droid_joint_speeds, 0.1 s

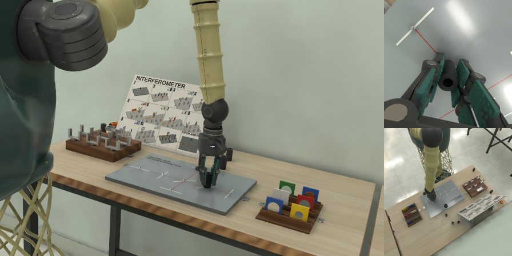R joints 122 12 -23 121 88 -13 47, 516 -462 39, 0 0 -100, -40 92 0, 21. Torso joints 820. Base. Camera -798 -734 590, 93 24 -28, 28 -96 9

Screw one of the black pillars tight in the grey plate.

[-0.01, -0.02, -0.01, 0.00, 0.02, -0.01, -0.01, 0.89, 0.002, 0.000, 0.000, 0.00]
